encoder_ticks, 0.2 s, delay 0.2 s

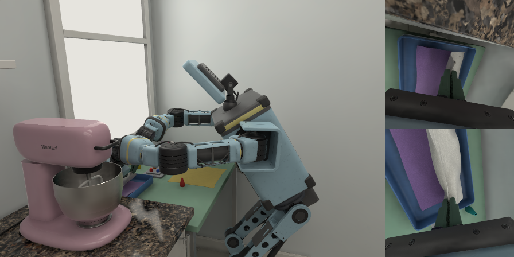R joints 124 8 -95 80 69 -87 3, 611 -19 81, 40 -15 -91, 85 -31 42, 3. L joints 124 31 -96 81 81 -65 122, 678 158 83, 40 -15 -91, 85 -31 42, 2. Torso joints 363. Base. Camera 292 1292 609, 1 -97 -24, -100 0 -3
3454,2141,963,2962,2835,1056,2086,3,3454,2406,959,2965,2966,1311,3435,2,363,0,0,2048

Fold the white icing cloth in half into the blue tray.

3437,2140,954,2998,2817,1054,2127,6,3437,2438,951,3024,2936,1325,3470,0,363,0,0,2048
